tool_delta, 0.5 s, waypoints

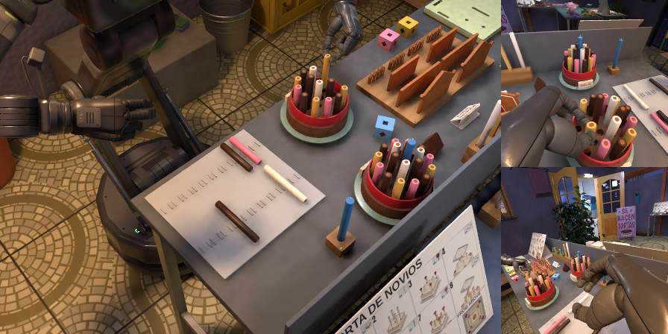R -215 775 749, 47 61 64, 88 -28 -37, 24, tips 15 27 124, 23 66 126, 7 66 125, -10 40 66, -21 39 60. L 201 959 1107, -48 78 -41, -63 2 78, 2, tips 16 -34 124, 16 -58 125, 6 -45 63, -10 -43 56, -21 -40 52. Base. Camera 1932, 0 79 62, 100 0 0

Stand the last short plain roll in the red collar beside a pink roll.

R500500500500500500500t500500500i500500500m500499500l500500500 L484501520499500499498t501490497i502510497m500500500r500500500l500499500 B501499500
